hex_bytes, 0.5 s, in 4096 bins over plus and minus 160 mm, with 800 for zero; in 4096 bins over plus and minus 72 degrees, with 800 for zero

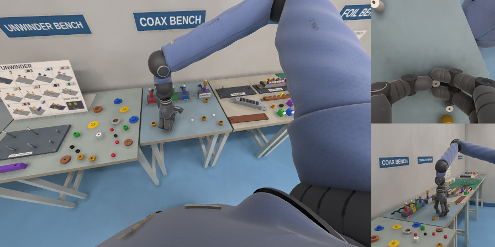R -93 561 456, 0 100 0, -38 0 -93, 0, tips 0 -12 159, 15 7 160, -15 9 160. Base. Camera 565, 0 77 64, 100 0 0

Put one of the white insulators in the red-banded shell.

4F86175037E3808801FF0800800800800800800800800800800800800
